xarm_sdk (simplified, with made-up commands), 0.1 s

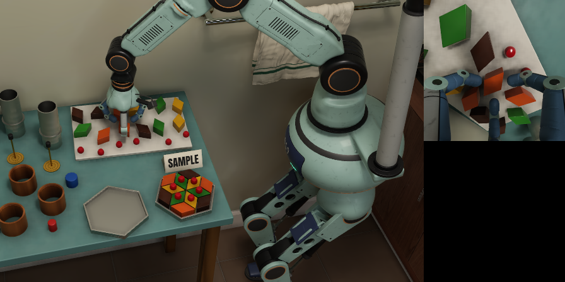R 516 -147 36, 1 0 -100, 91 41 0, 46, tips 0 -31 133, 27 15 132, -27 15 132. Base. Camera 638 1125 1248, -21 -68 -70, -97 22 8
arm.set_servo_cartesian([515.7, -146.7, 36.1, 179.8, 0.2, 114.4])
arm.set_gripper_position(275)
arm.move_thumb(0.0, -30.8, 132.9)
arm.move_index(27.1, 15.4, 132.5)
arm.move_middle(-27.1, 15.4, 132.5)
base.move(0.0, 0.0, 0.0)

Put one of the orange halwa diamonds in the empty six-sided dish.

arm.set_servo_cartesian([516.2, -146.8, 31.7, 179.7, 0.2, 114.4])
arm.set_gripper_position(278)
arm.move_thumb(0.0, -30.6, 132.9)
arm.move_index(26.8, 15.2, 132.0)
arm.move_middle(-26.8, 15.2, 132.0)
base.move(0.1, 0.0, 0.0)
